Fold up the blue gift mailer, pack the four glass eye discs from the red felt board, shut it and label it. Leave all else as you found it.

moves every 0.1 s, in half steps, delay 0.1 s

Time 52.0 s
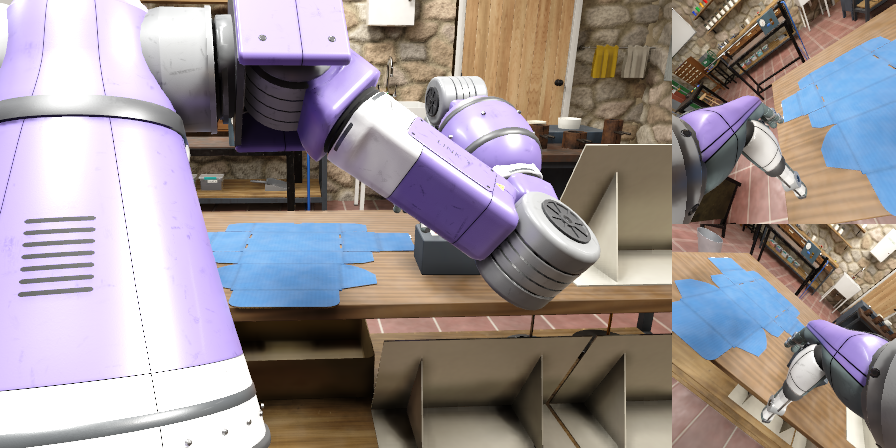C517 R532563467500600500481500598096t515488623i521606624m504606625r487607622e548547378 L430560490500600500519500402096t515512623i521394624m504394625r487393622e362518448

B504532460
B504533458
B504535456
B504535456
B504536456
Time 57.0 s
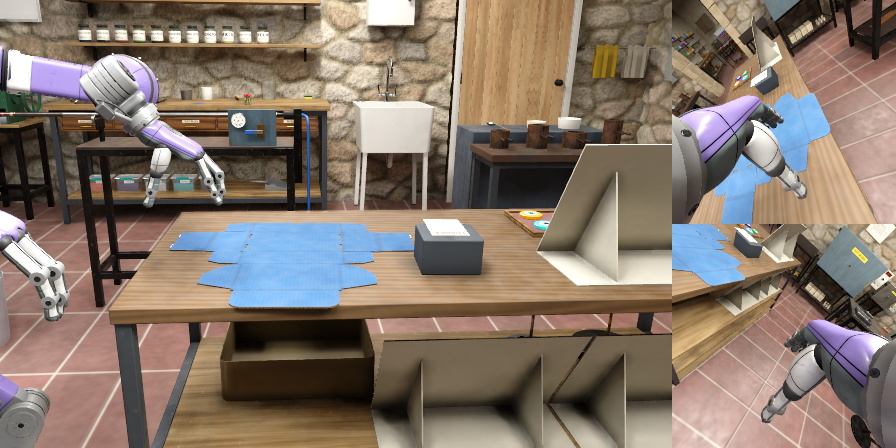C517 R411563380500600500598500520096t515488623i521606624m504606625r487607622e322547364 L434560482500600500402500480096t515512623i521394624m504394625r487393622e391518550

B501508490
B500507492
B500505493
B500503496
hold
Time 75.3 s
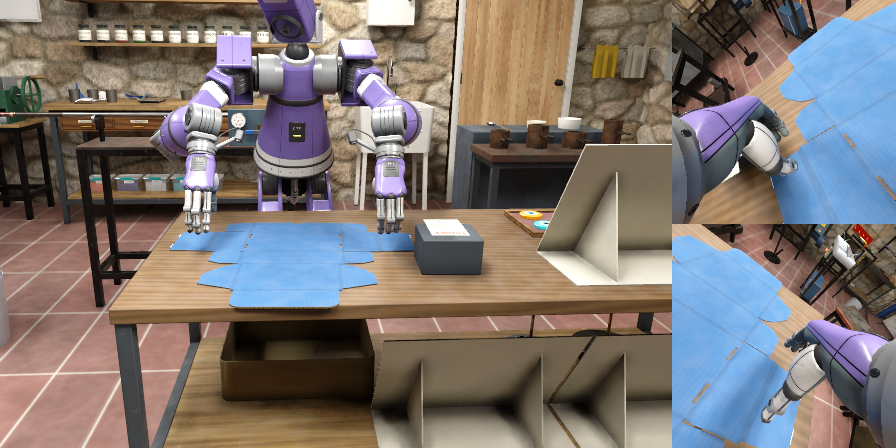C517 R430586545500599512501512401096t515488623i521606624m504606625r487607622e390555625 L527587539500598519498481598040t515481625i521426625m504426625r488425622e544540626

hold
hold
R500504500 L500504500
R500522503 L499524501
R500542506 L494544503
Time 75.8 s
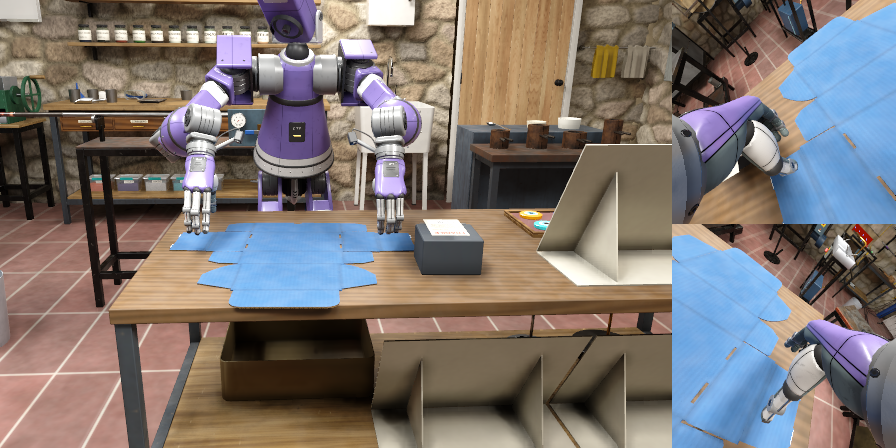C517 R429587545500599512501512401096t515488623i521606624m504606625r487607622e390555625 L527587539500598519498481598040t515481625i521426625m504426625r488425622e544540626

R500548506 L494548503
R501542504 L496540504
R504532504 L497530503
R504520504 L496520504
R503508509 L497510508
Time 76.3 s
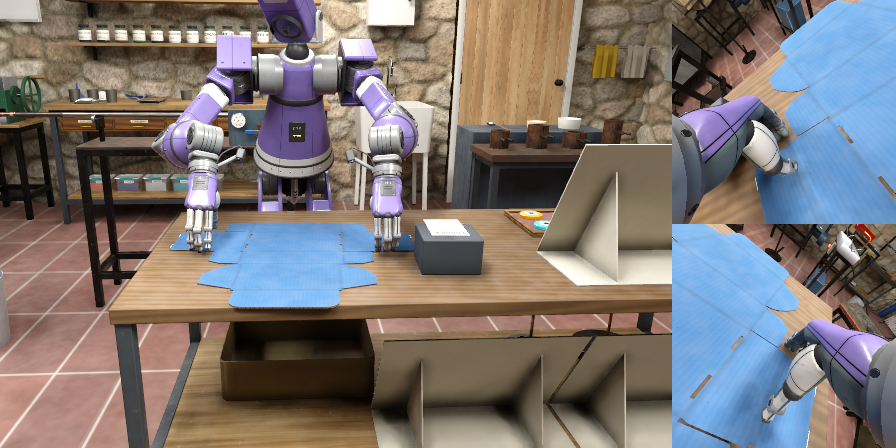C517 R430598547500599512501512401096t515488623i521606624m504606625r487607622e390560628 L525598540500598519498481598040t515481625i521426625m504426625r488425622e542544627

R503504517 L498504518
R500500537 L500500540
R498500558 L498500564
R497500571501498501500 L498502578500498500500e565534551
R498500572e457504539 L498502578
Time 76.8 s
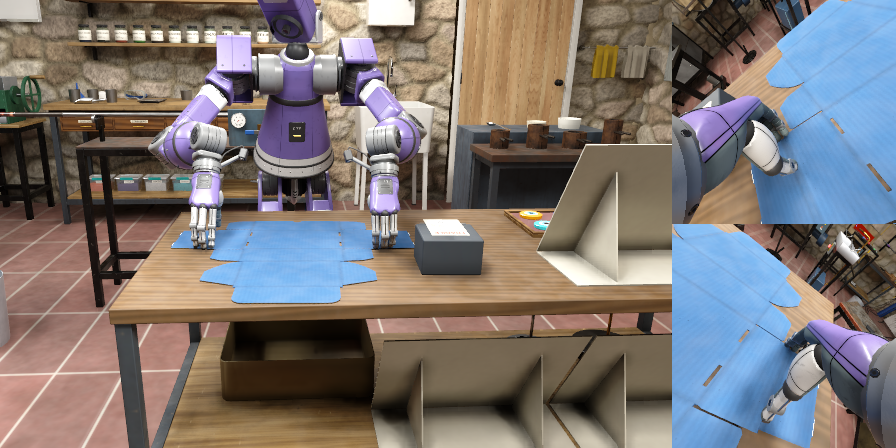C517 R430598558500599511502511401096t515488623i521606624m504607625r487607622e384562635 L525598552500598518498482598041t515481625i521425625m504426625r488425622e553552636

R497502571501498499500 L498502578503498500500
R498502566501498499500 L498502572
R498502541503498500500m500498501 L498502547
R500502514
R500502500 L501502501
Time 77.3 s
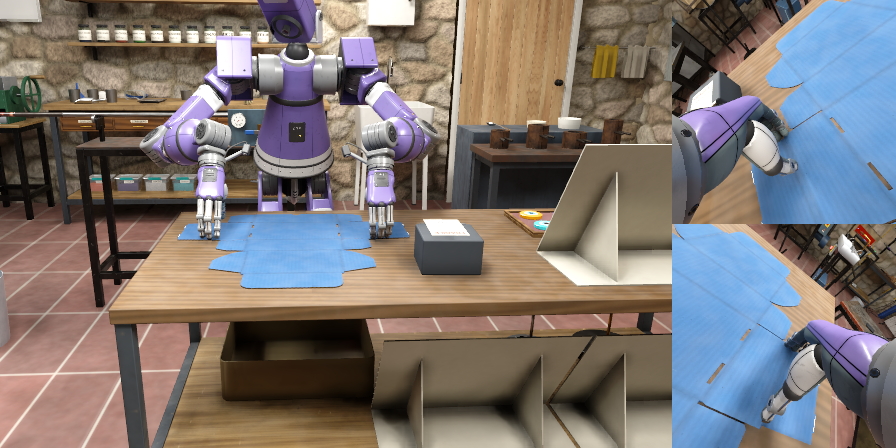C517 R430598571500599511503511401096t515488623i521606624m504608625r487607622e377562643 L524598566500598518497482598041t515481625i521425625m504426625r488425622e562556645

Rm500497500 Li500501500
Li500501501 B499500500
B490501500
B476502500
Li500501500 B463503500
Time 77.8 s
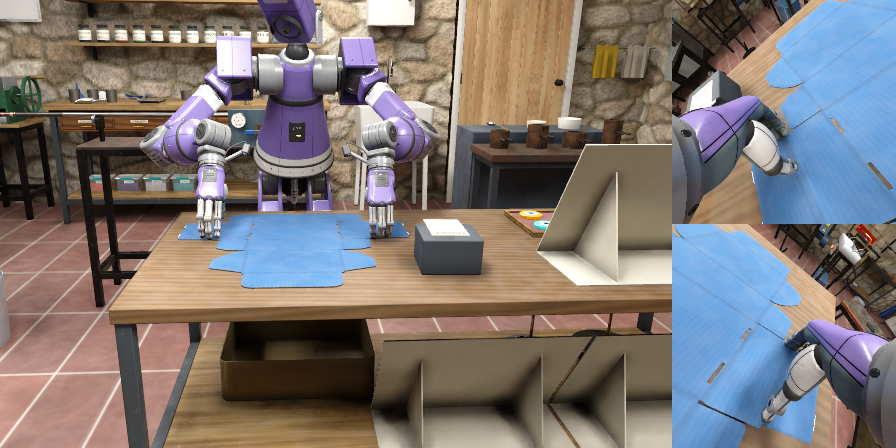C517 R429598574500599512503512401096t515488623i521606624m504608624r487607622e377562647 L524598569500598519497481598041t515481625i521425626m504426625r488425622e561556649

Rm500496502 B461503501
B470502501
Rm500499501 B486501500
hold
Rm500501499
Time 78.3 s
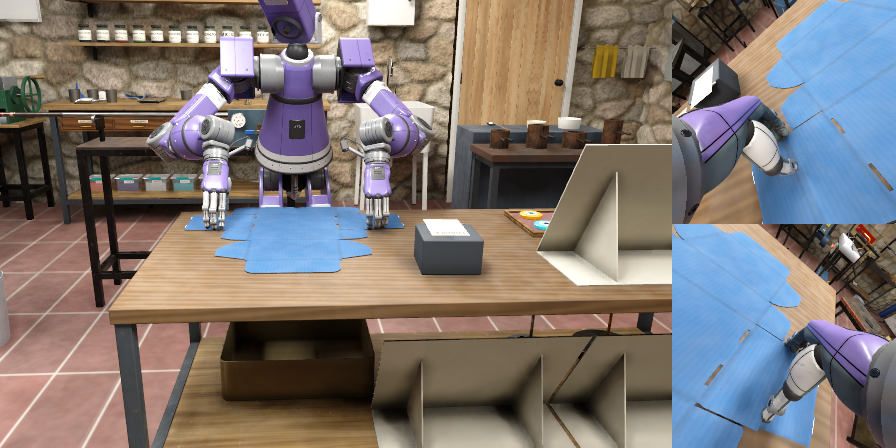C517 R429598588500599512503512401096t515488623i521606624m504603626r487607622e376562660 L524598583500598519497481598040t515481625i521426626m504426625r488425622e561556662

Li500499500
Rm500506499
hold
Rm500504500
Rm500504500
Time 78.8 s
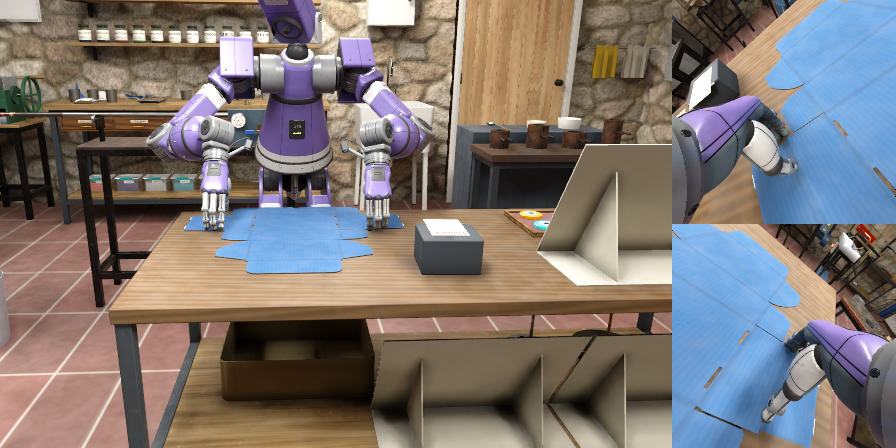C517 R429598587500599512503512401096t515488623i521606624m504606625r487607622e376562659 L524599582500598519497481598041t515481625i521426626m504426625r488425622e561556662

Rm499503500
hold
hold
R506478494499500493500 L499476501490506501500
R516458487497498486500m500499500 L493454504479514507500
R543464480493496479500m501498500 L482460518465522510500
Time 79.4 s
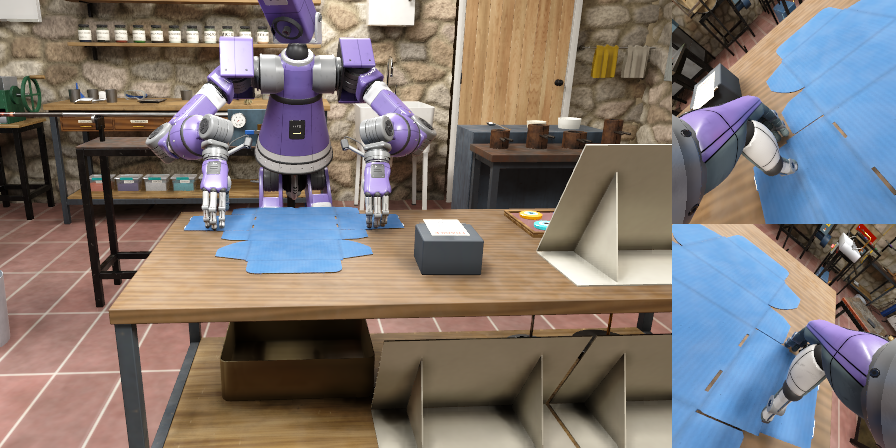C517 R430594586504599511504511401096t515488623i521606624m503608625r487607622e376562658 L523594582499599512502488599041t515481625i521426626m504426625r488425622e563556664

R568484475493496473500 L466480537456528512500
R582498472493498473500 L450494558452530514500
R586498471492498474500 L436496572452530514500
R588500472493498476500 L427500580456528512500
R586500474493496476500 L423500582462524513500
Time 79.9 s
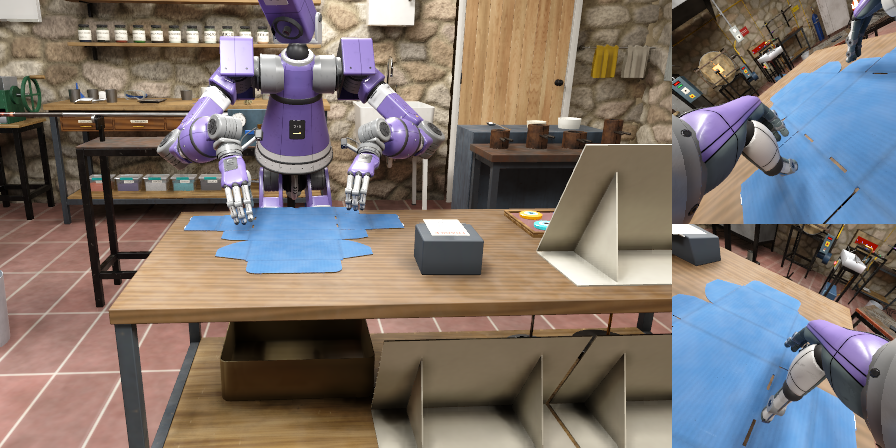C517 R452592579527596505509503400096t515488623i521606624m504607625r487607622e388567654 L509590596486595473526530592041t515481625i521425626m504426625r488425622e573563686

R582502475492496469500 L422502583466522511500
R567504479490498467500 L425502580470520510500
R540528489493498476500 L423502582473520507500
R514548497 L425502583474518508500
R500546500 L426502579477516508500e467534572
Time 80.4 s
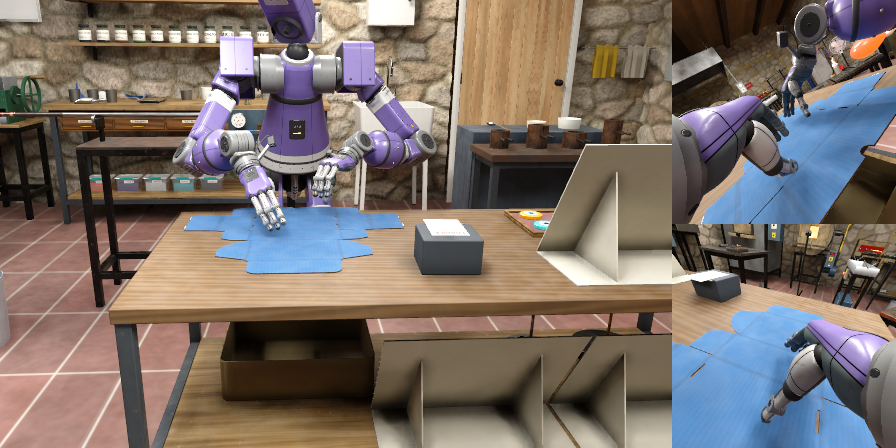C517 R467597574546589502512496401096t515488623i521606624m504607625r487607622e396573655 L488590617472583451538556574041t515481625i521425626m504426625r488425622e568574707

R500534500499500499500 L432504573479514507500e463530568
R499522501 L454504548487508504500e474518545
R500520503 L486502514496502501500e491506514
hold
Rr496498501
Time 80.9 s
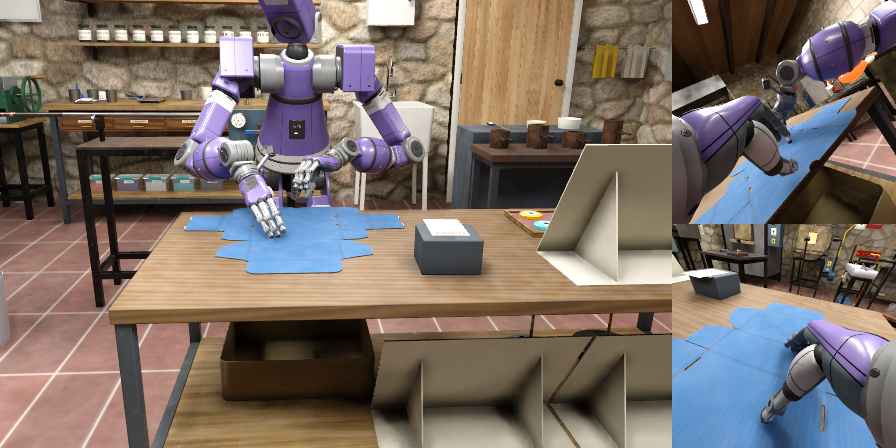C517 R467599574547588498511492401096t515487623i521606624m504607625r490608621e396574657 L478590627466576445540565565041t515481625i521425626m504426625r488425622e563578716

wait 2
Rr495497502
Rt499501500 L501502496
Rr494497502
hold
Rt500502501r494497501 L500502497
Rr494497501
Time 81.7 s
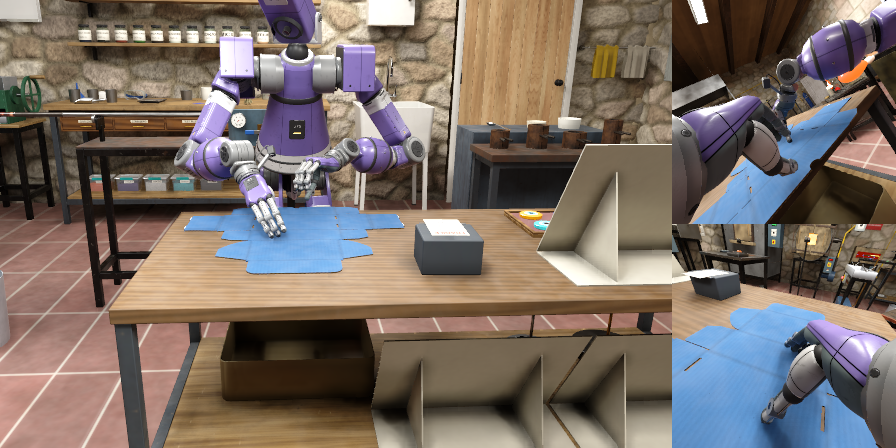C517 R467599574547588498511492401096t515487622i521606624m504607625r489608621e396574657 L479590627466576445540564565041t515481625i521425626m504426625r488425622e563578716

Rt500503501r493496501 L500516506
L498542518
L500558517
Rt500503501 L500558500
Rr494496502 L502538479
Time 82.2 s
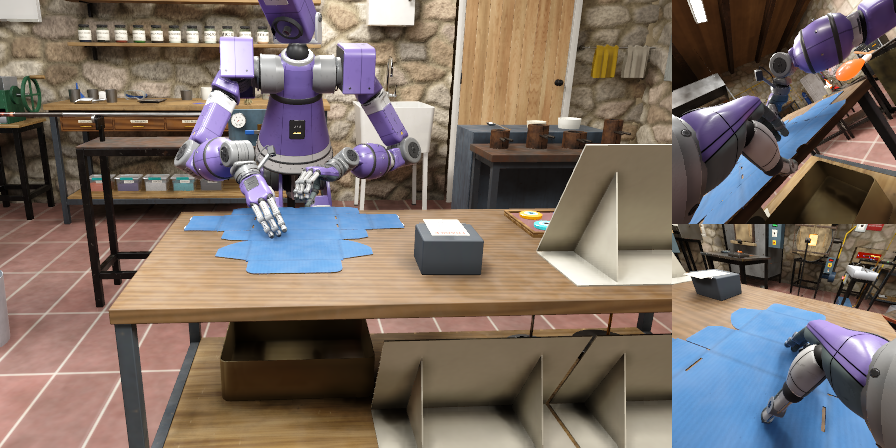C517 R467599574547588498512492401096t515487623i521606624m504607625r488608621e396574657 L479601629466576445540565565041t515481625i521425626m504426625r488425622e559579722

L503512463
Rr494495502 L502482462
L500456475503496497500
L500442480507490496500
L499442473513484493500t500497499
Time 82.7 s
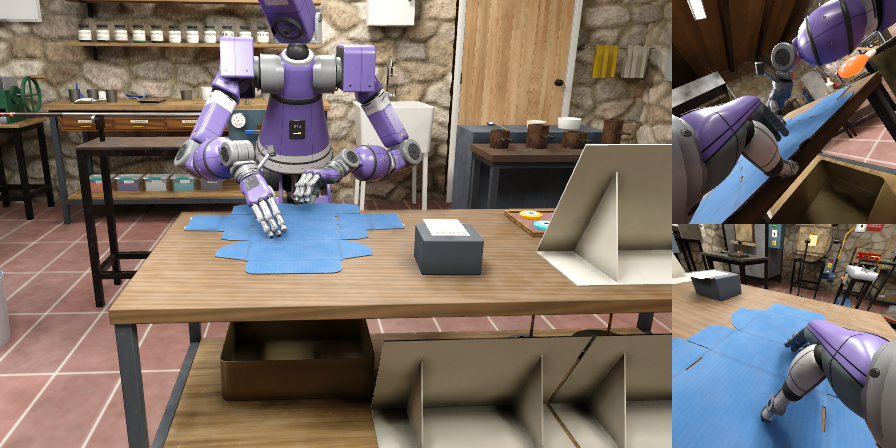C517 R467598574547588498512492401096t516488623i521606624m504607625r487608622e396574657 L479595622469578446539562568044t515485625i521425626m504426625r488425622e560580714

L500450463517478492500t500495499
L502458456520474492500t500492499e459516428
L502466451523472492500t500490499
Rt498501500r496494502 L502476448523474492500t500489499
L503482443523474492500t500488499
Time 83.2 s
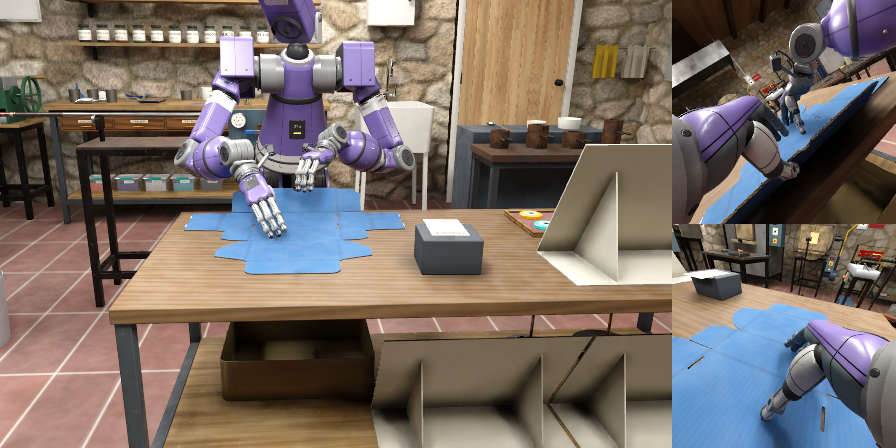C517 R467598574547588499512493401096t517489624i521606624m504607625r486608621e396574657 L481586612486589456526546585046t515486624i521425626m504426625r488425622e549584696

Rr496493502 L503490441523472494500t500487499
Rt497500499 L505498439523472494500t500487499
Rr497492502 L506506441524472496500t501488499e448488430
L505514442523472497500e464478429
Rt496502500r497491502 L506524446523472500500t501490499e476472433
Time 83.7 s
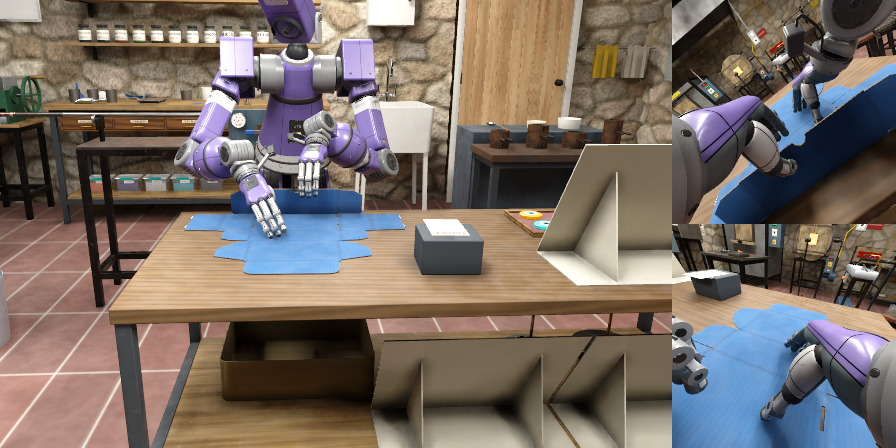C517 R467599574547588498512492401096t517488623i521606624m504607625r487609621e396574657 L482586599499597475504525597040t514481624i521425626m504426625r488425622e535582677

L506522458517478500500e483476452
Rt496503501r497490502 L504510476508488500500e492486474
Rt497504501 L494496508500502500500
Rr497489503 L480480539494514500500
L466480559492520497500t502496499
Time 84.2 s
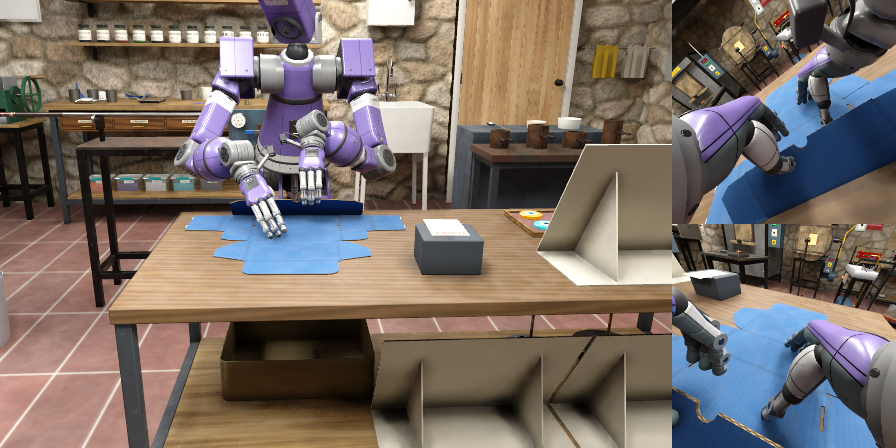C517 R467599574547588498512492401096t516489623i521606624m504607625r487609620e396574657 L481587597500598481499519598034t514474624i521425626m504426625r488425622e534579672

Rt497503500r498488503 L460496565489522494500t502499500
Rt497503500 L456520561487520493500t502501500
L450542558486518491500t501503501
Rr498487504 L460540542489512494500t500504501e504514533
L480522523494506497500t499505501
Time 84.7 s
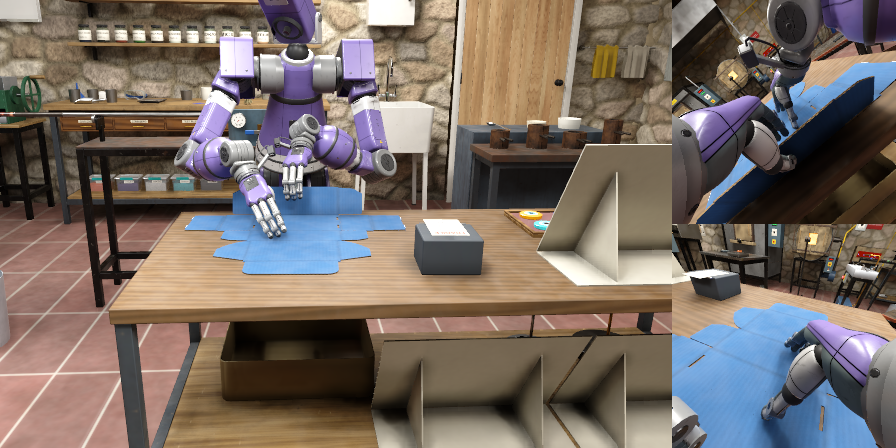C517 R467599574547588499512492401096t516490623i521606624m504607625r487609621e396574657 L470592612502595469516530594036t516476624i521425626m504426625r488425622e535584682

Rr498486504 L496506504t499504500
Rr498486504 Lt499503500
Rt496503500r498485503
Lt500501500
Rr498485503
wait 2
Rr498485504
hold
Rr498484504
hold
Rr498484503
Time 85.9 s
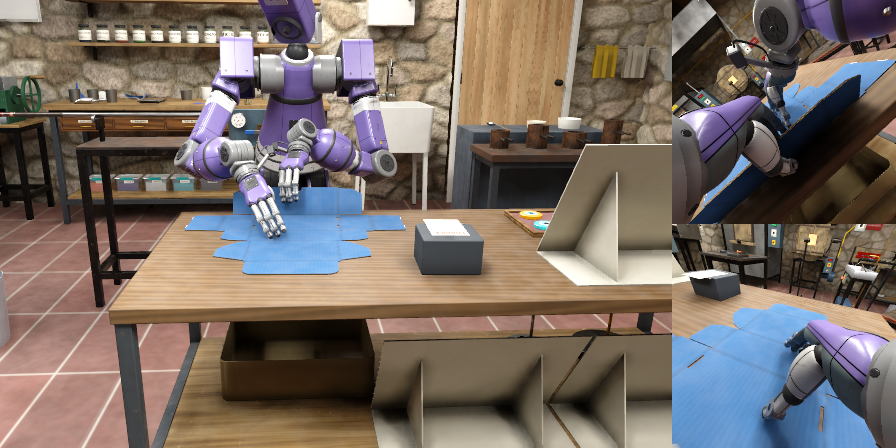C517 R467599573547588498512492401096t515490622i521606624m504607625r487607622e396574657 L469592613502595469517530594040t515481624i521425626m504426625r488425622e535584682

hold
hold
Rr498484503
hold
Rr498484503
hold
Rr498484503
hold
hold
Rt497502500
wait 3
R479486498513504496500 L501502499497500500500t500496500i500505500m500503501r500504500
R459452493521508490500 L503502500494502500500t500495500i500506500m500504501r500505500
R448440481530516479500t501498501e475468474 L503502500494502500500t500495500i500507500m500505500r500505500
R448446476540524469500t502496501r501510498 L501500501494502500500t500495500i500507500m500506500r500505500
R445458476545528463500r502514497 L501502501493502499500t500496500i500507500m500506500r500505500
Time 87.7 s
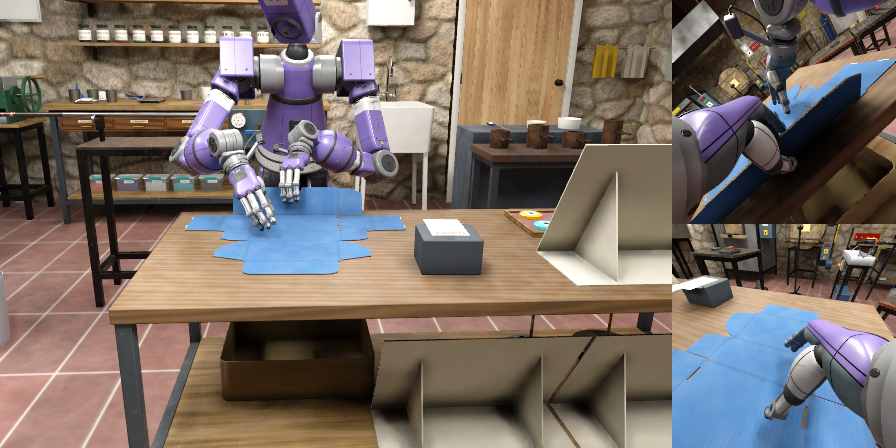C517 R459590571556582507503507400096t513490623i521606624m504607625r486592625e392569653 L470593613502594466518533592030t515476624i521432626m504431626r488430622e537584683

R445462476547528462500r502513497 L501502501492502500500t500496500i500507500m500505500r500505500
R446468474545528463500t501500500 L501502501493502501500t500495500i500507500m500506500r500505500
R446474474545530463500 L504502501494502500500t500495500i500507500m500506500r500505500
R446480477545530463500 L504502501493502499500t500495500i500507500m500506500r500505500
R448486478544528465500 L501502501493502499500t500495500i500507500m500506500r500505500
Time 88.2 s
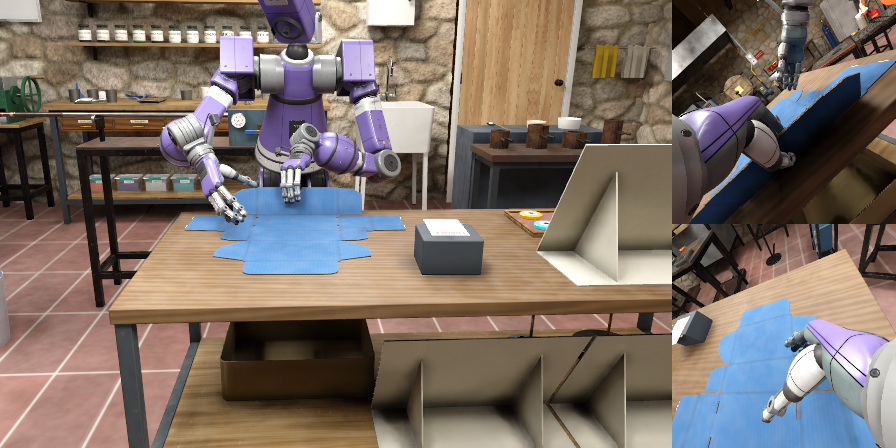C517 R446580565584552517487549414096t515488623i521606624m504607625r488607621e391564648 L471593613501592460520539590013t515469625i521443626m504440626r488438622e540584686

R446490477544528465500 Lt500495500i500506499m500506499r500505500
R446494477544528465500 L500502500t500495500m500506500r500505500
R444496474543528463500 Lt500499500i500504499m500501500r500506500
R439498470543530463500 L501498501497500500500t500490496i499508497m500502498r500509500
R438500466544530465500 L501488501484500501500t502481492i498514495m500503497
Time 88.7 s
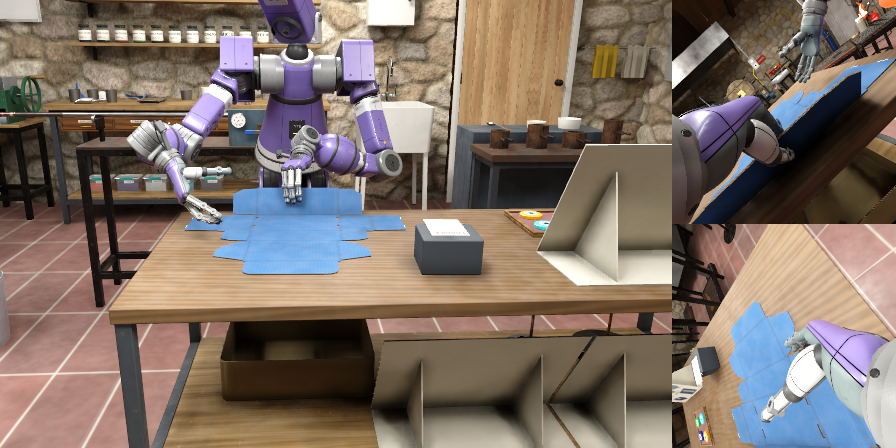C517 R432576558599514507492583445096t515488623i521606624m504607625r488607621e391559643 L471593613501590457521542589003t516465625i521448626m504447626r488447622e540584687

R442500467544528465500 L500478503469500503500t502474489i498517493m500506497
R452500474545528463500 L500466506463498503500t502476490m500504498
R468506484543528466500 L500456506462498504500i499518492m500504499e513502521
R490530501531520478500 L500444506462500504500e513498513
R508550517518512487500 L501440504465500504500r501505497e510498510
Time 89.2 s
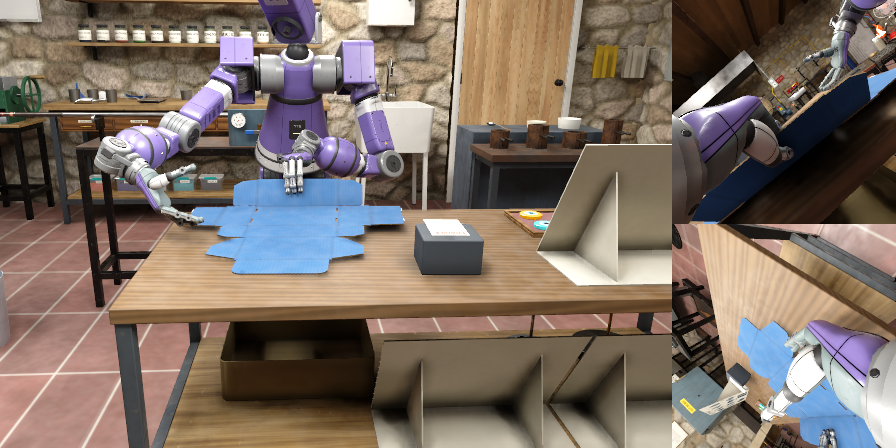C517 R420575551597484481512597481096t515488623i521606624m504607625r488607621e392552638 L471584613500575434518565573000t515462624i521450626m504450624r487451622e543585692

R511540517 L500460503477500503500m501504498r501506497
R504514507501502499500
hold
hold
hold
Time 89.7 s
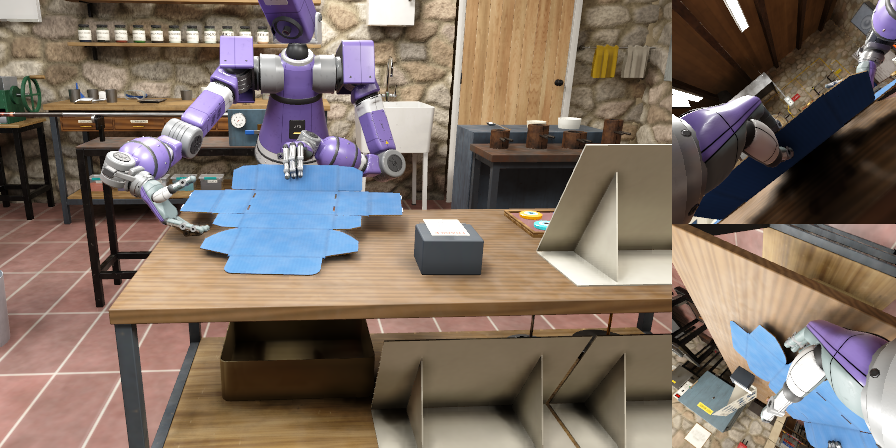C517 R421581553596482477515598485096t515488623i521606624m504607625r488607621e392556641 L471577613498565424517575564000t516462624i522450626m504450624r487452622e544585693

hold
R503500500
hold
L501498501
hold
L500500500
R499502501 L500498500
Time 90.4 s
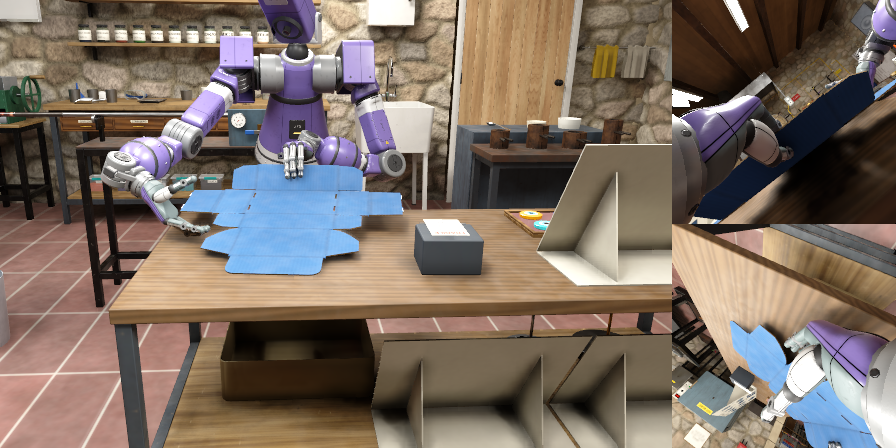C517 R422581553596482477515598485096t515488623i521606624m504607625r488607621e393557641 L471577613498565424517575564000t516462624i522450626m504450624r487452622e544585693

R489504514500508500500 L500484500
R486506523500516500500 L500470500
R518504516500508500500 L499476501m500504497
R559500500500494500500
R582500492500488500500 L501500499
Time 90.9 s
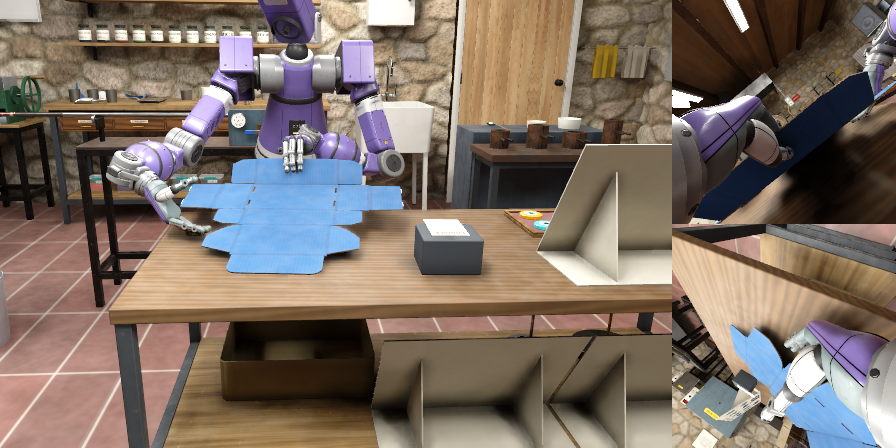C517 R423582556594482472514598485096t515488623i521606624m504607625r488607621e391564648 L471572614498565424517575564000t516463624i522450626m504450623r487453622e543585692

R583500491500488500500 L501500499
R576500492500488500500
R564500493500490500500 L500502500
R538500496500494500500 L500518500507500499500
L499536499516500496500
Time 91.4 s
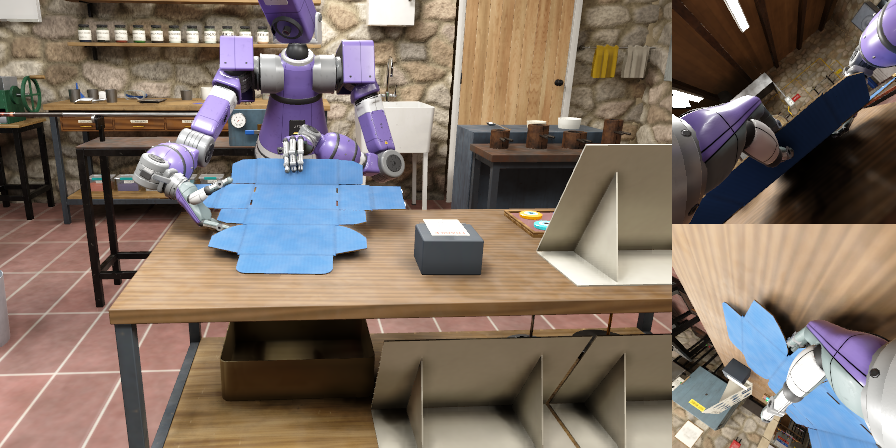C517 R443582554597482482515598486096t515488623i521606624m504607625r488607621e401563642 L471574613499567426517573566000t516462624i522449626m504451623r487454621e543585692

L499544499520500494500e499498493
L499546499521502496500e501498490
R500500500 L500544497521502496500e499500493
L500546497521500493500e494500494
L499544499520500494500e493498493
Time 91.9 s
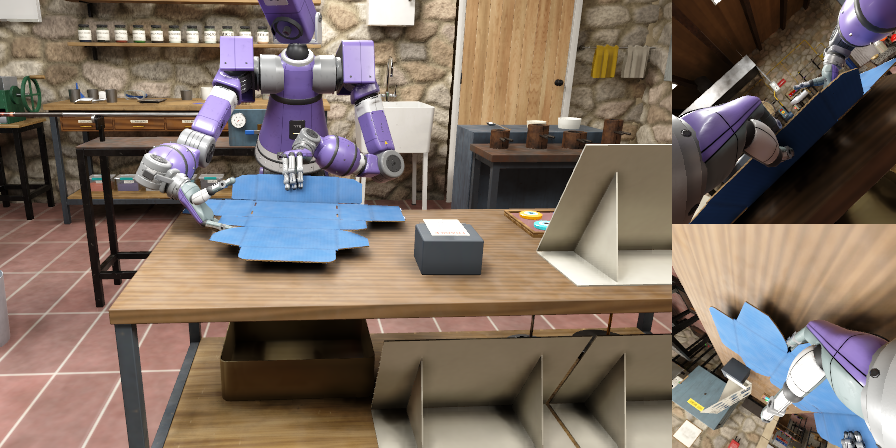C517 R443582554597482482515598486096t515488623i521606624m504607625r488607621e401563642 L471586613502580439521559578000t517462624i522449626m504451623r488455621e542585690

L499542499520500494500
Ri500499500 L501526499514502497500
hold
L500500500500500500500t500476490i497518492r501500500
hold
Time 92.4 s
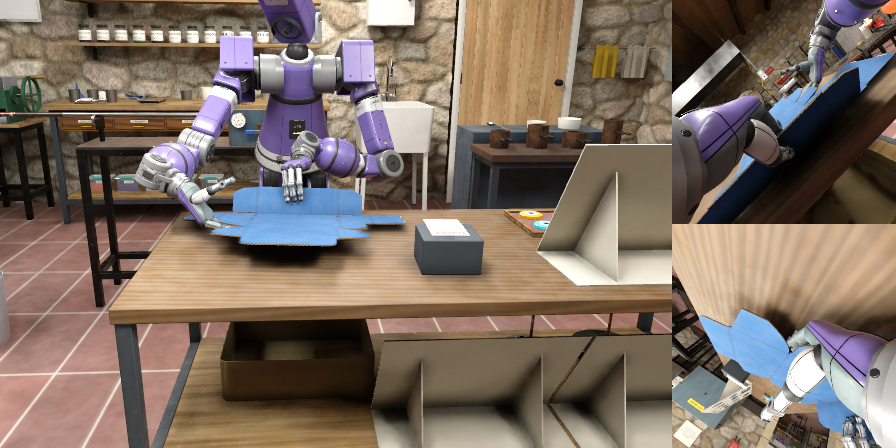C517 R443582554597482482515598486096t515488623i521606624m504607625r488607621e401563642 L471592613503585447522551583000t517463624i522449626m504452622r488456620e541585690

hold
Rr500500501
hold
Lr499500500
Lt500485495i498512495m500502499
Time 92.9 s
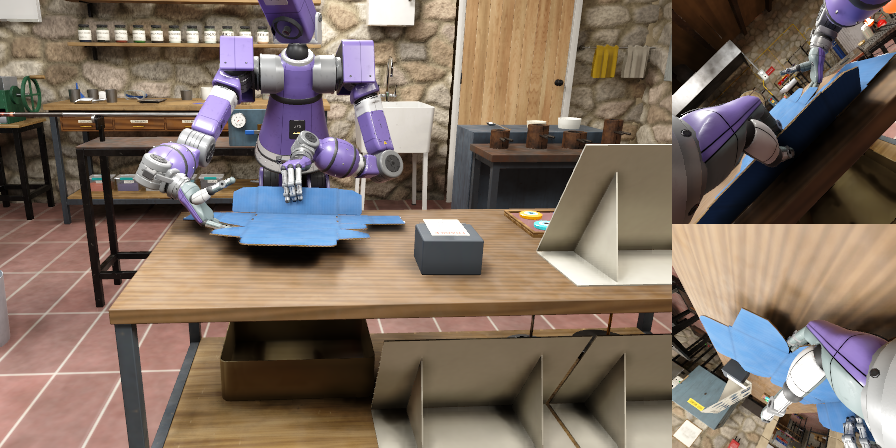C517 R443582554597482482515598486096t515488623i521606624m504607625r488607622e401563642 L471592613503585447522551583000t517462624i523449626m504452622r488455621e541585690

Lt500498499i500502499m500501500r501500500
Lt500501500i500499500m500499500r501499500
Lt499501500i499498500m500498500r501498500
Rr499500499 Lt499501500i499498500m500497500r500497500
Lt499502499i500498500m500497500r500497500
Lt499507499i500488500m500491501r500489501
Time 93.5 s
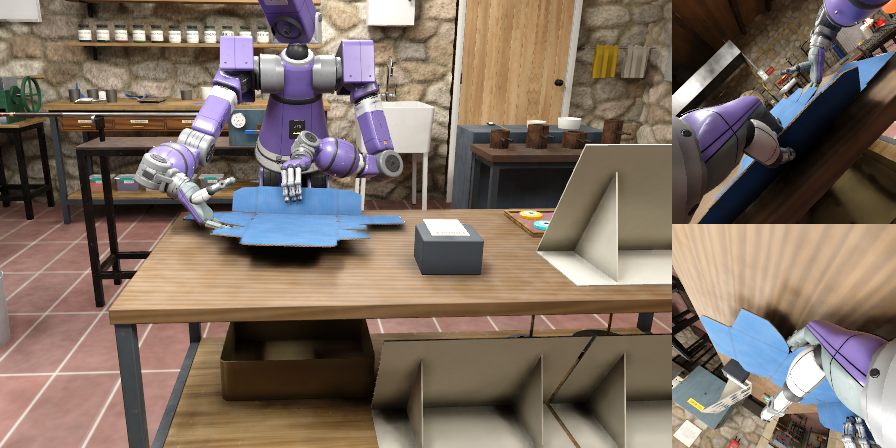C517 R443582554597482482515598486096t515488623i521606624m504607625r488607622e401563642 L471592613503585447522551583002t517465624i522446626m504450622r489453621e541585690

Lt499512500i499484499m500485502r500485501
Lt499516501i499482499m500484502r499481501
Rr501500500 Lt499514501i499486500m500482502r499481500
Lt499508500
Lt500502500r499491500
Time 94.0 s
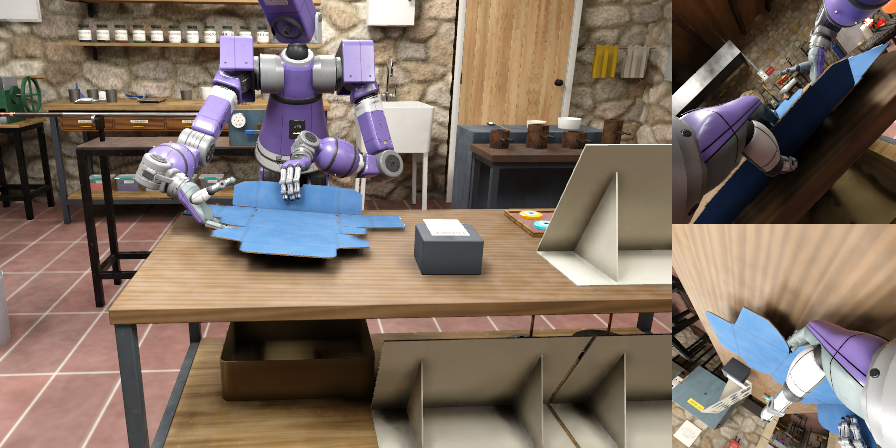C517 R443582554597482482515598486096t515488623i521606624m504607625r487607621e401563642 L471592613503585447522551583042t515483625i521425626m504428625r488429622e541585690

hold
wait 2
Ri500499500
Ri500498500
Ri500497501 L500498500
Ri500495502
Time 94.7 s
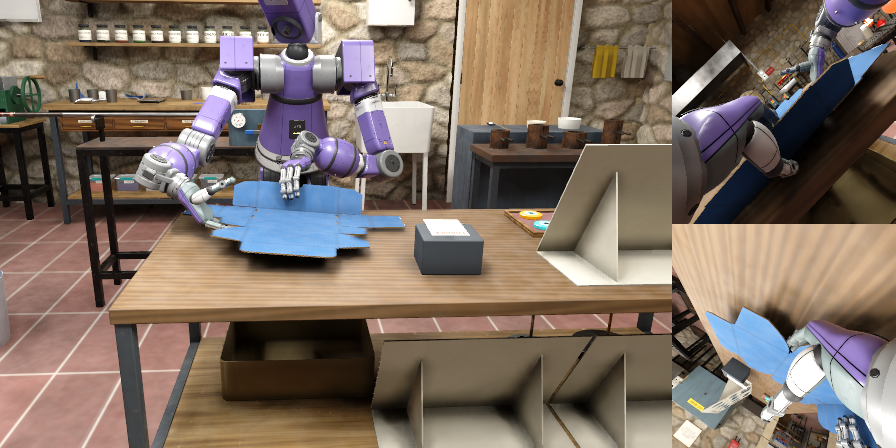C517 R443582554597482482515598486096t515488623i521605624m504607625r488607621e401563642 L471592613503585447522551583045t515483625i521423626m504424625r487423622e541585690

Ri500493502
L496498496507498501500
Ri500495501 L485498490518496504500
Ri500496501 L477500486531494506500
R500500500i500496501 L476502484535492507500
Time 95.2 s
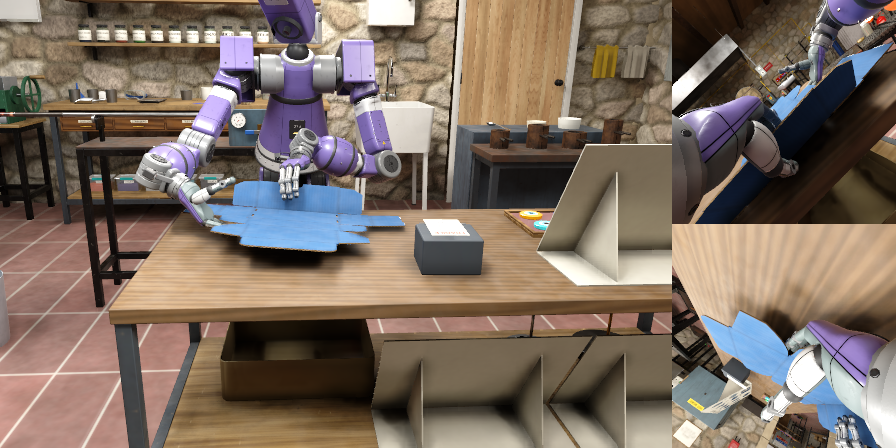C517 R443582554597482482515598486096t515488623i521598626m504607625r488607621e401563642 L469592612502589455519544588045t515483625i521423626m504423625r487423622e536585685

L479504484535492507500
L482506484535492507500
L485506484535492507500e458488463
L487510487535492507500e461486466
L492514489532492507500e468490473
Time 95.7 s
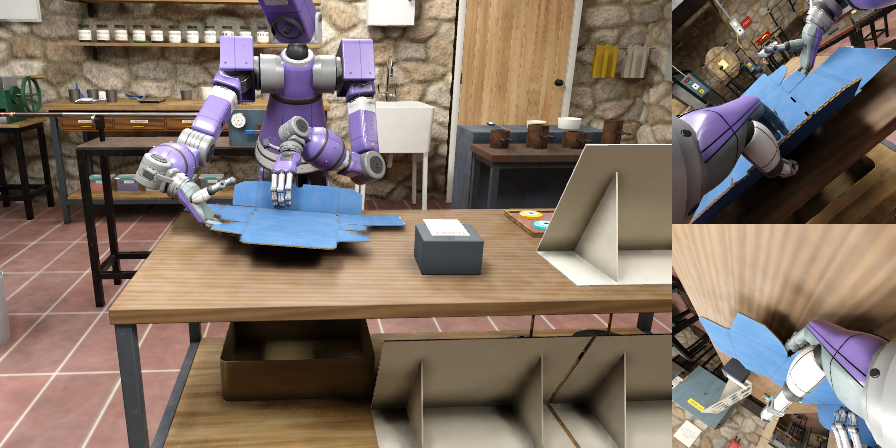C517 R443582554597482482515598486096t515488623i521596626m504607625r488607621e401563642 L464594609498599487510514599045t515483625i521423626m504423625r487423622e523583676

L494520489524494504500
L497526491514496503500
L499528496
L501526499
L501524501i500499500
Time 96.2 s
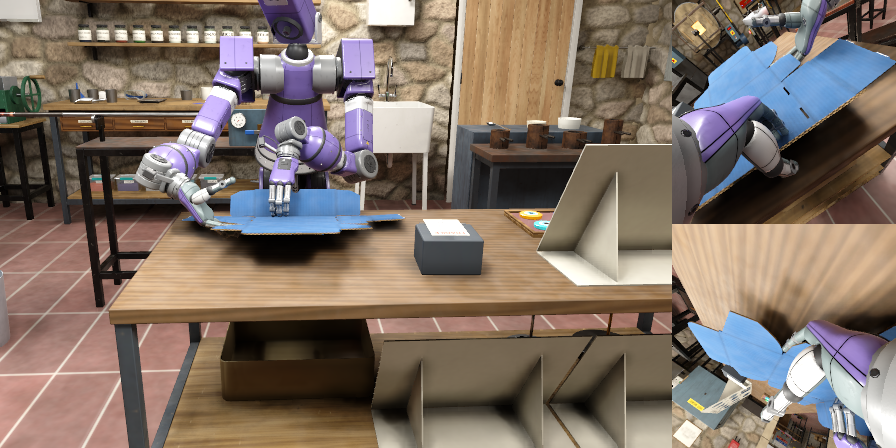C517 R443582554597482482515598486096t515488623i521597626m504607625r488607621e401563642 L462598607495600501506500600044t515483625i521424625m504425625r487423622e520582675

Ri499498501r500500501 Li500498500m500497501
Ri498497501
Lt499500499i500497500
Ri498497500 Lm500496502
Li500497501m500495503
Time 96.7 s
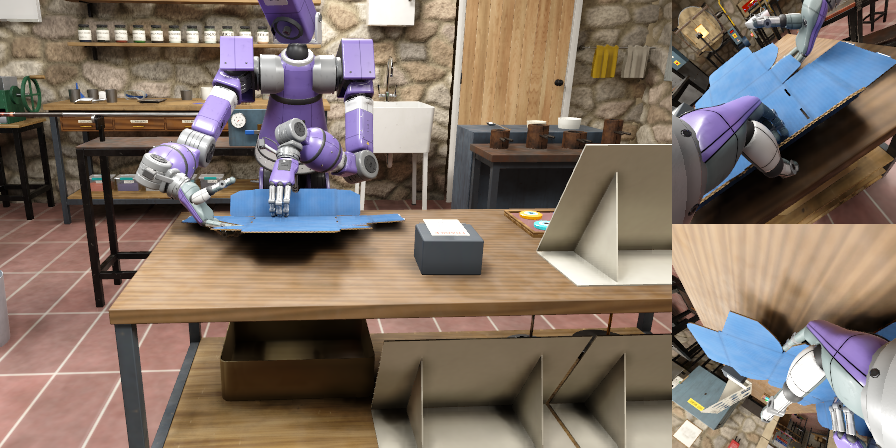C517 R443582554597482482515598486096t515488623i521598626m504607625r488607622e401563642 L462599607494600499506501600044t515483624i521425625m504425624r487423622e520583675

Ri499498500
Ri499498500 Lt500500501i500496501m501494503
Rr500500499
Ri499497501 Lm501493503
Ri498495501 Lt501499500i500495501
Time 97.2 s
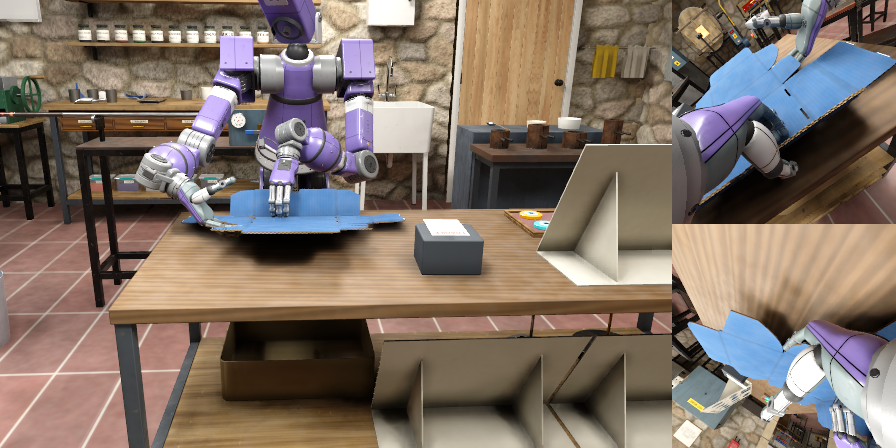C517 R443582554597482482515598486096t515488623i521599625m504607625r488607622e401563642 L462599607495600499506501600044t514484624i521425625m504425624r487423622e520583675

hold
Lm500492503
Ri499495501
Li500495501
Ri499495501
Li500494501m501491504
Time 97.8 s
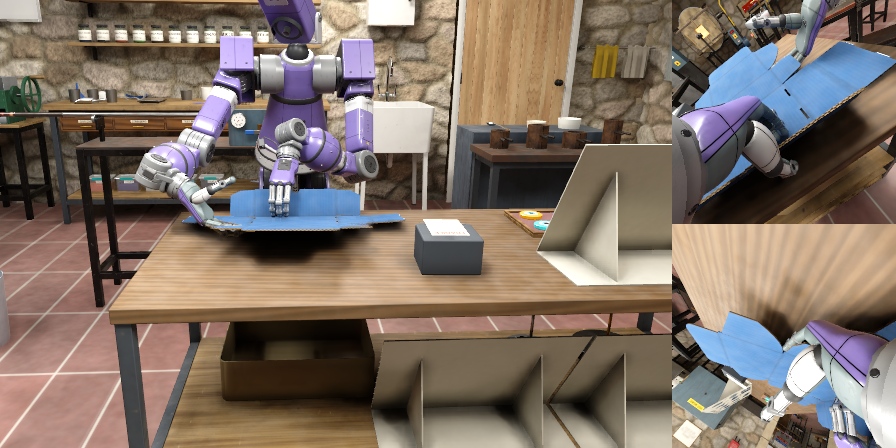C517 R443582554597482482515598486096t515488623i521598626m504607625r488607621e401563642 L462599608495600499506501600044t515483624i521424625m504425624r487423622e520583675

hold
Ri498495501
Lm501490503
Li500494500
R507502496496494499500
